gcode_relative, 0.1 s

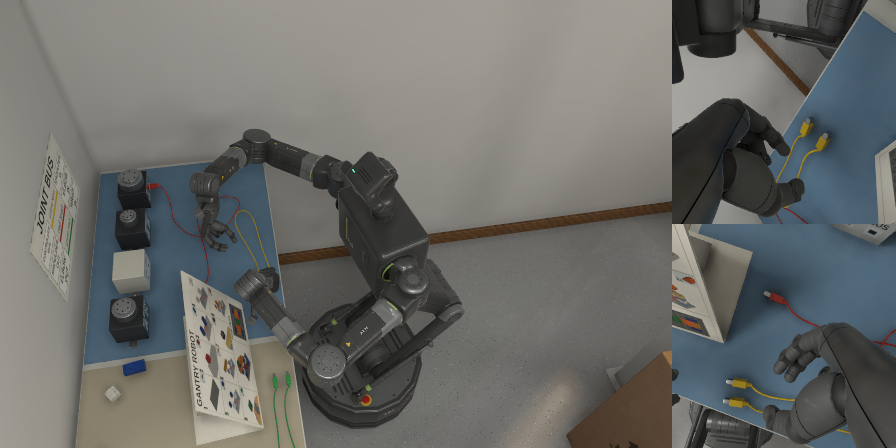R 432 -214 186, -51 49 -70, 71 -21 -67, 32, tips 15 23 124, 23 70 125, 6 70 125, -10 40 66, -22 40 60. L 395 -66 136, 24 -67 -70, 91 -10 41, 15, tips 15 -26 124, 15 -68 125, 6 -44 74, -10 -40 66, -21 -39 59. Base. Camera 606 848 1652, -28 -54 -79, -90 43 3

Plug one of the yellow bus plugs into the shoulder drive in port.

T1 G91 G1 X-1.5 Y7.7 Z1.1 A0.4 B0.4 C1.7 S32.3
T2 G91 G1 X-6.6 Y0.2 Z0.7 A1.8 B3.4 C0.9 S15.4
